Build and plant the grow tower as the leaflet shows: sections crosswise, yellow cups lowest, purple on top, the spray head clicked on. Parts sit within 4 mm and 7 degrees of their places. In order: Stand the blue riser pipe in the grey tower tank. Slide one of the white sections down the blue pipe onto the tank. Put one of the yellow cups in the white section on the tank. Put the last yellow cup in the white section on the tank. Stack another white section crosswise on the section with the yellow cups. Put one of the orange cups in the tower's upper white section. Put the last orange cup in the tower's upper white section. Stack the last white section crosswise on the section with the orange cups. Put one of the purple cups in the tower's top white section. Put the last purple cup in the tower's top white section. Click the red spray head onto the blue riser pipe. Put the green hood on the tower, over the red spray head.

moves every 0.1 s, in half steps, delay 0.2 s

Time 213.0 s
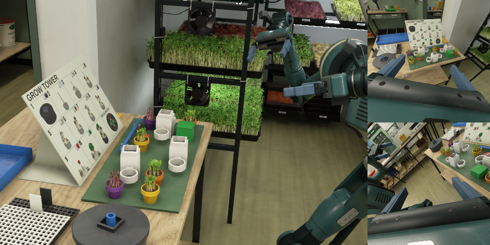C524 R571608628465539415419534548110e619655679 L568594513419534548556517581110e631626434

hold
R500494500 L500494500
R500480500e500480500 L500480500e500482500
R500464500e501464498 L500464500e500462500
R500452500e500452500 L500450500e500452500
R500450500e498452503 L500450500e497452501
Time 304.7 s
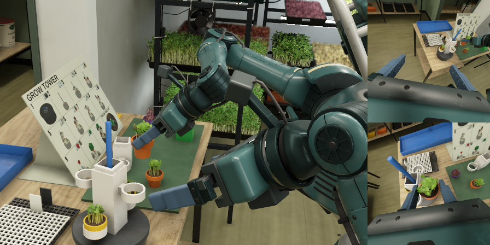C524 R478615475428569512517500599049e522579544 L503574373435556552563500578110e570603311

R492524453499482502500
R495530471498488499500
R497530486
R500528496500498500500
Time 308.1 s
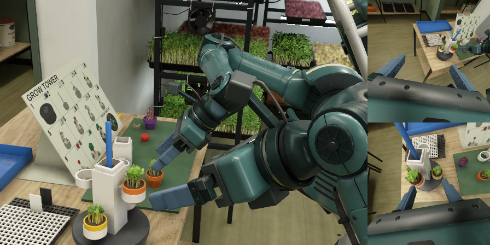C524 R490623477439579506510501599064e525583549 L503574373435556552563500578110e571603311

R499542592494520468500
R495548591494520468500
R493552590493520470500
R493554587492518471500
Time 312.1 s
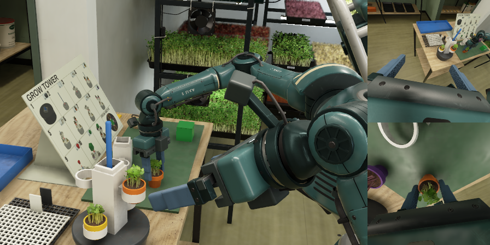C524 R485672540510599492556501583049e548600569 L503574373435556552563500578110e570603311

R499444497
R496440491
R485434472
R473434453
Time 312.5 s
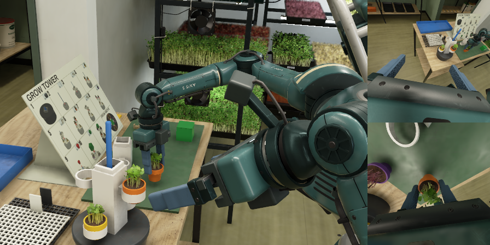C524 R485664539510599492556501583049e549598570 L503574373435556552563500578110e570603311

R463434435500502500500
R459438425e442478464
R456442419500502500500e438476456
R454444415500502500500e436472448
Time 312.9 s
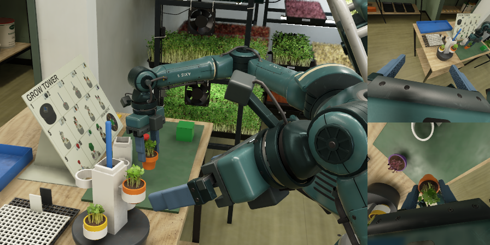C524 R479651529510599492557501582049e541595564 L503574373435556552563500578110e571603311

R456448416e438478445 Le497502501
R453448417500502500500e439478439
R454448415
R454450415500502500500
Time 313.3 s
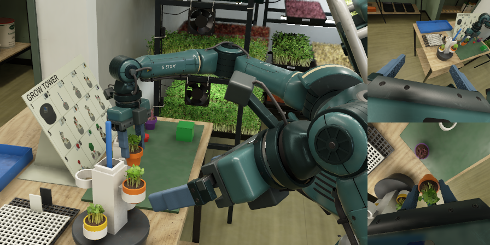C524 R470639511510599492557501582049e527589553 L503574373435556552563500578110e570603311

R454448415500502500500
R454450415500504500500
R457452421
R462458429
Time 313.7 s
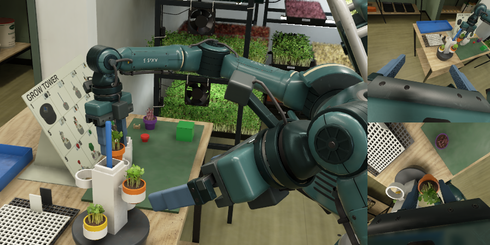C524 R461628494511599492558500581049e516584536 L503574373435556552563500578110e570603311

R467470439
R474482451499502502500
R481500467
R487514480
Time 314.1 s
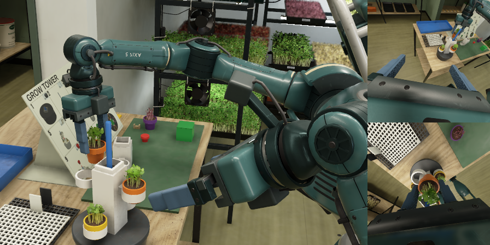C524 R454621479511599492559500581049e511581521 L503574373435556552563500578110e570603311

R494524491
R498524496
R500516500
hold
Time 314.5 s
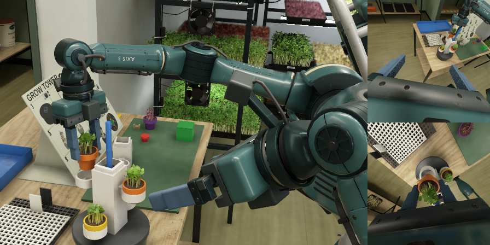C524 R451624475510599491560501580049e510582518 L503574373435556552563500578110e570603311

hold
hold
R500508500
R499518502
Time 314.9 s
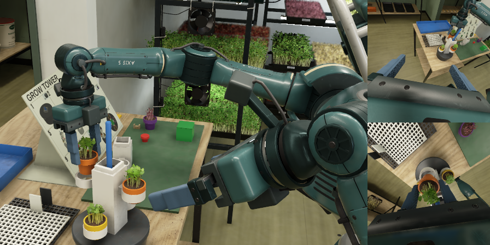C524 R451625475510599491560501580049e510583518 L503574373435556552563500578110e570603311

R499526502
R500528500
R500528500
R500524500
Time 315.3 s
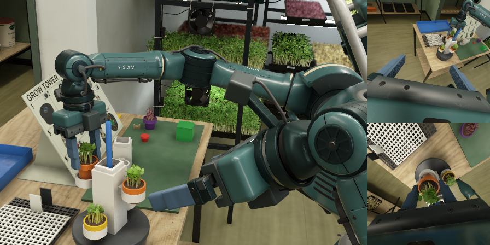C524 R451630476510599491560501580049e510585519 L503574373435556552563500578110e570603311

R500520500
R500514500
R500508500
hold
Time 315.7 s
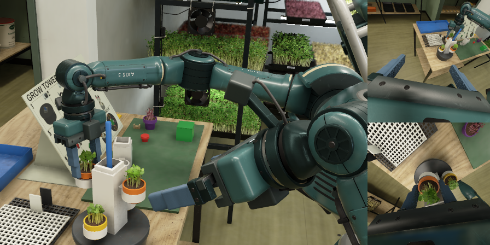C524 R451634476510599491560501580049e510587520 L503574373435556552563500578110e570603311

hold
hold
R500500500500500500507
hold
hold
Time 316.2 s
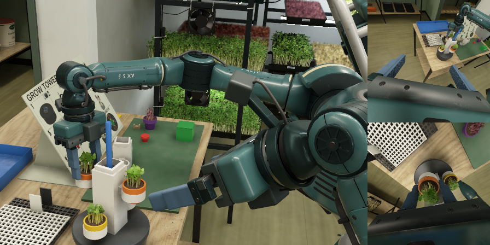C524 R451634476510599491560501580050e510587520 L503574373435556552563500578110e570603311

hold
R499490502
R496470502
R492454505502500501500
R489446507503498502500
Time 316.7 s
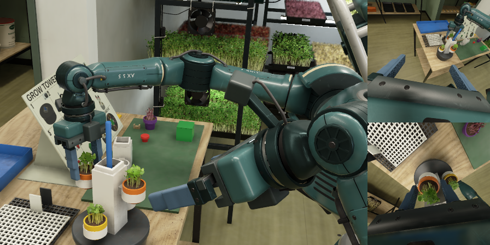C524 R451633476510599491560501580056e510586519 L503574373435556552563500578110e570603311

R482456517504494505500
R470472529508492510500
R465494537510490514500
R467508541511488516500
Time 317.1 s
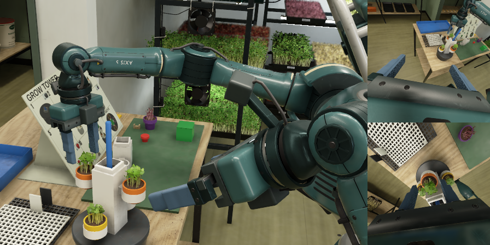C524 R448623478508600494558501581056e510581516 L503574373435556552563500578110e570603311

R475522551512486522500
R487530558515484526500
R501536567515482528512
R513538567515480528500
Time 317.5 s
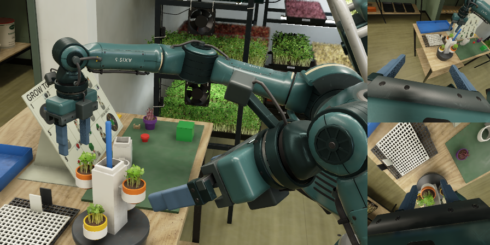C524 R442626488494600502550501586056e512582524 L503574373435556552563500578110e570603311

R519540568513480529500
R523540566513480529500
R527538566511480531500
R531538564511480531500
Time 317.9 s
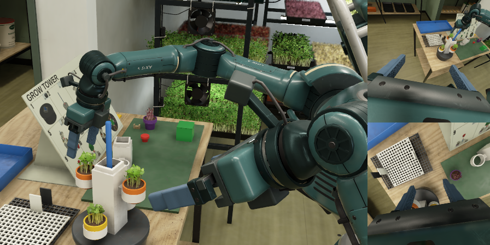C524 R444634502472596510538501592068e521585544 L503574373435556552563500578110e570603311

R531538564510480530500
R528538560506482528500e572518566
R527534555505484526500
R524526545505486522500
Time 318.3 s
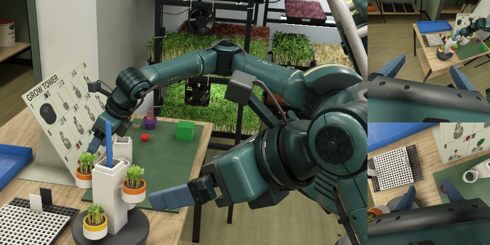C524 R450641516450586512525500597068e536590560 L503574373435556552563500578110e570603311

R518520535506488518500
R512516526503492514500
R508512517501494510500
R505506508
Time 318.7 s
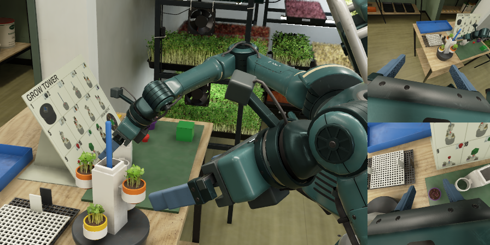C524 R454647525437577510515500599068e547593568 L503574373435556552563500578110e570603311

hold
hold
hold
hold
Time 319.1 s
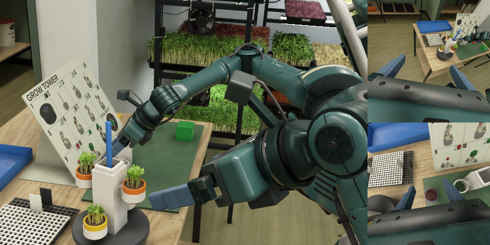C524 R455648526434575509513500599068e548594569 L503574373435556552563500578110e570603311

hold
B499496500
B498489500
B496480500
B494474500
B493469500
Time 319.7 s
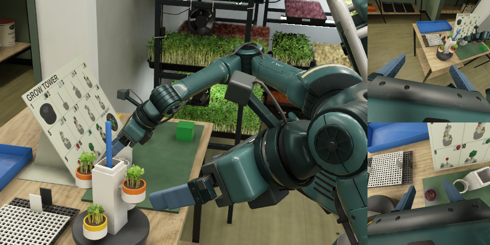C524 R455647529434575509513500599068e549594573 L504574376435556552563500578110e571603315

B493467501
B493467501
B494469500
B495474500
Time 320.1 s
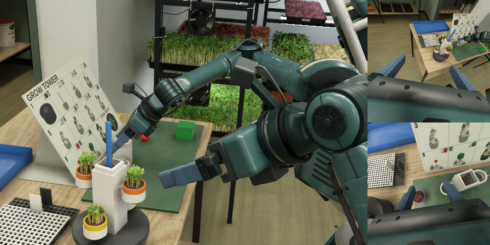C524 R457648542434575509513500599068e551594586 L506574389435556552563500578110e573603328

B496480500
B497488500
hold
hold
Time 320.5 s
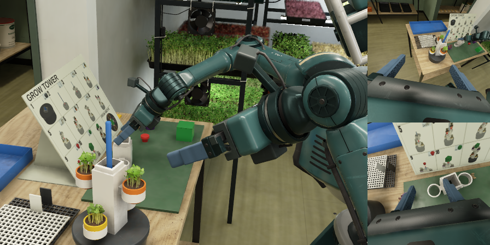C524 R459648552434575508513501599068e553594595 L508574400435556552563500578110e575603337

hold
hold
hold
hold
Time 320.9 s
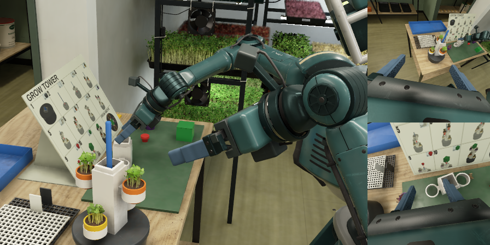C524 R459648552434575509513500599068e553594595 L508574400435556552563500578110e575603337

hold
R503500514501498506500
R505498529501494510500
R510498544502490515500
R510500551502488520500
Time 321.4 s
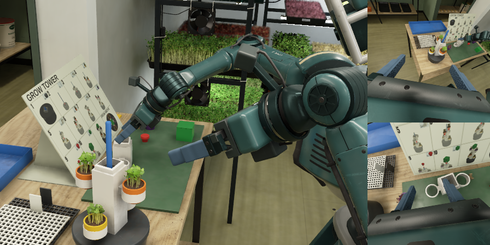C524 R460648554432573508512500599068e556595597 L508574400435556552563500578110e575603337

R512512550502488520500
R508520540502488520500
R505530526500490519500
R502536515499490516500
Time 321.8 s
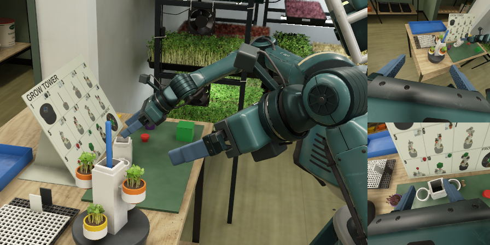C524 R462649564423564503504500600068e567597601 L508574400435556552563500578110e575603337

R502532508500492512500
R501524506499494509500
R501514503
hold
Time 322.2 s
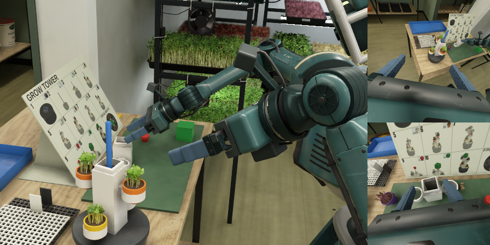C524 R462655568416555498498500600068e570599602 L508574400435556552563500578110e575603337

hold
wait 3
R498500499
hold
hold
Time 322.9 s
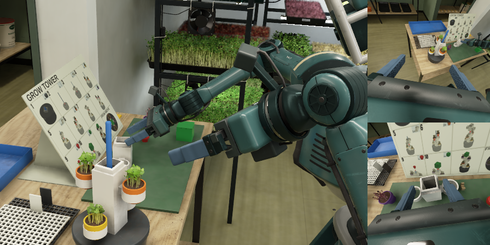C524 R462656568416554497497501600068e570599602 L508574400435556552563500578110e575603337

hold
R494510499
R487520499
R479530499502500501500
R477532500e484532492
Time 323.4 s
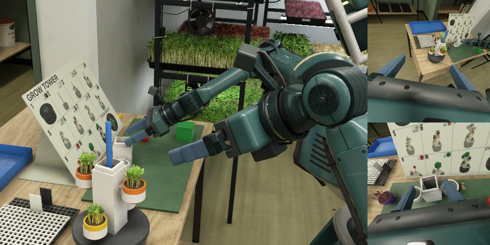C524 R461658568416554497497501600068e568600601 L508574400435556552563500578110e575603337

R478530498e488540493
R483528501e493536493
R487518499e494526494
R493514500
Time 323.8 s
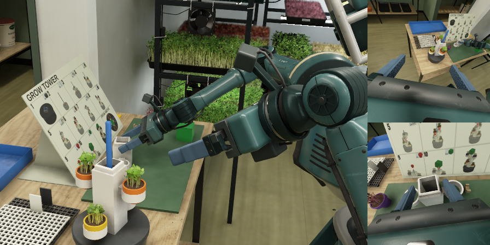C524 R457664567416553498497500600068e565606600 L508574400435556552563500578110e575603337

hold
R497502501
hold
R500500500500500500477
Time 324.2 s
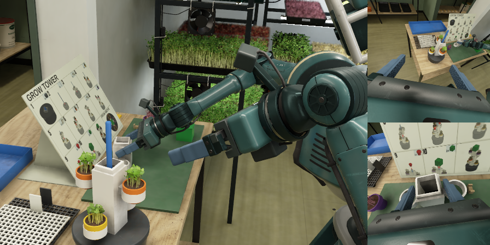C524 R455666567416553498497500600068e564609599 L508574400435556552563500578110e575603337

hold
hold
hold
hold
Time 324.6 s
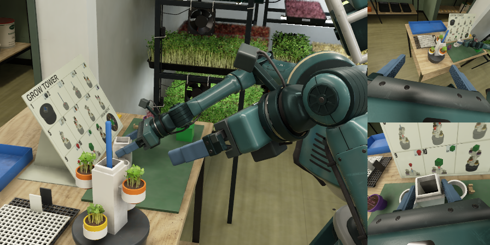C524 R455666567416553498497500600054e564609599 L508574400435556552563500578110e575603337

hold
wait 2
R500478500
R498456499
R499436494
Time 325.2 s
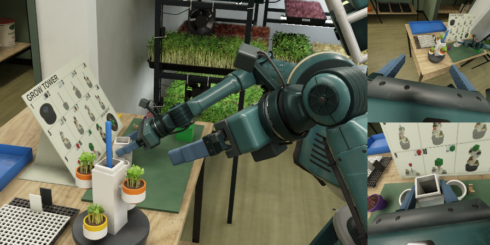C524 R455665567416554498497500600053e565608599 L508574400435556552563500578110e575603337

R502430485499502502500
R502420466499506502500
R502414444500508500500
R501416427500510500500
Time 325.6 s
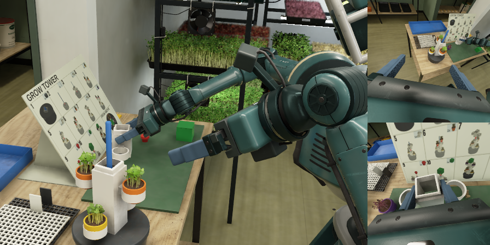C524 R455651564415553499499501600053e566604600 L508574400435556552563500578110e575603337

R502420421500510500500
R504424418500512500500e443492478
R503424415500512500500
R505426413500512500500
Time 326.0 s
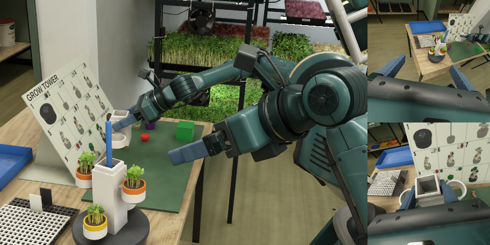C524 R456634548416554505507501600053e557603597 L508574400435556552563500578110e575603337

R505428413500512500500
R503426415500514500500
R503426412500514500500
R503426415500512500500
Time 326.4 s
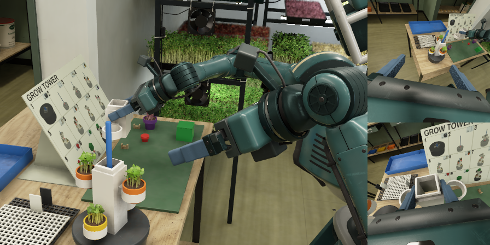C524 R457619530417554513516500599053e541601587 L508574400435556552563500578110e575603337

R503426415500512500500e424462422
R505426413500512500500e432450416
R506426412500512500500e443426410
R505430413500512500500e459406411
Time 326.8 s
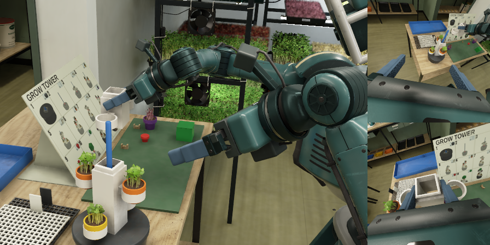C524 R458604512418554520524500597053e525594570 L508574400435556552563500578110e575603337

R505428413500512500500e473394408
R506432412500512500500e488390403
R507436410500512500500e500396398
R505446413500512500500e511406399
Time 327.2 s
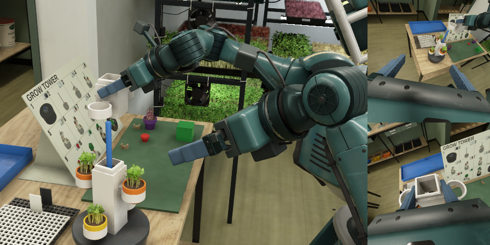C524 R460589494421555527533500595053e519573551 L508574400435556552563500578110e575603337

R503458419500510500500e518422403
R504474429499508502500e513452414
R505490439499506502500e506482430
R502506459500504500500e501496453
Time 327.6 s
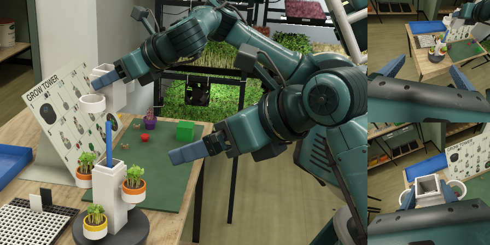C524 R461580477423555534540500592053e521557531 L508574400435556552563500578110e575603337

R499514478e501496475
R500510493
hold
hold
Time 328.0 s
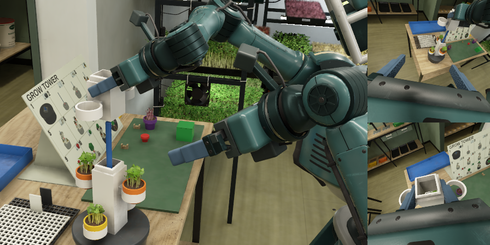C524 R461582471424555535542500591053e522556524 L508574400435556552563500578110e575603337

hold
R500514500500502500500
R502532501
R503552499
R500562500
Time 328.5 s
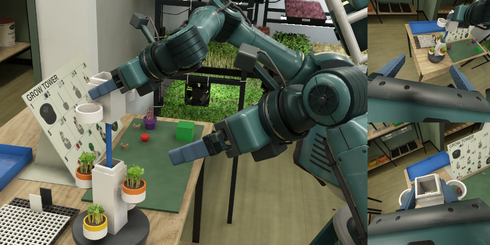C524 R461585471424555536543500590053e521558524 L508574400435556552563500578110e575603337

R500572500
R500572500
R500564500
R500552500
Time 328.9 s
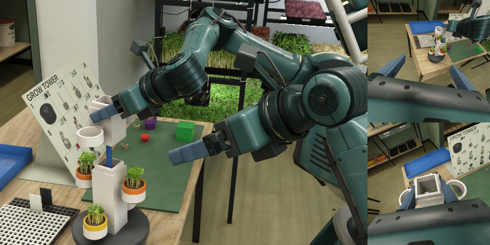C524 R461599471424554536543500590053e518564525 L508574400435556552563500578110e575603337

R501538498
R503526499
R502512501
hold
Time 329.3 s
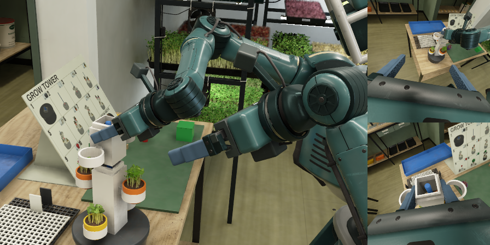C524 R461608471424554536543500590053e516568525 L508574400435556552563500578110e575603337

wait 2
R500502500
R500504500
R500508500
R500508500
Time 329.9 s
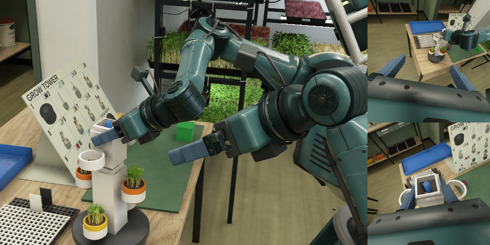C524 R461609471424555536543500590053e516568525 L508574400435556552563500578110e575603337

R500510500
R500510500
R501510498
R501508498
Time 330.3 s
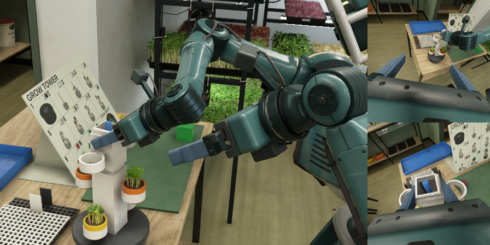C524 R461610471424555536543500590053e516569525 L508574400435556552563500578110e575603337

R500508500
R500510500
R500508500
hold
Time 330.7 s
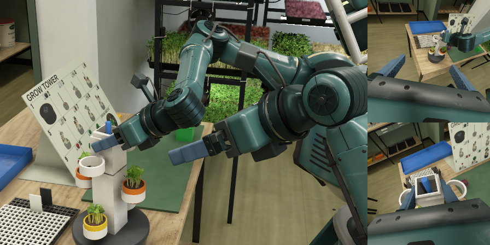C524 R461612471424554536543500590053e515570524 L508574400435556552563500578110e575603337

R500504500
hold
hold
R500500500
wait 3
R500500500500500500510
hold
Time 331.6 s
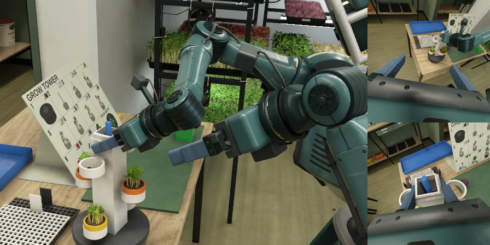C524 R461613471424554536543500590053e515570524 L508574400435556552563500578110e575603337

hold
hold
R505498496
R520490491
R537478483500498500500e509476489
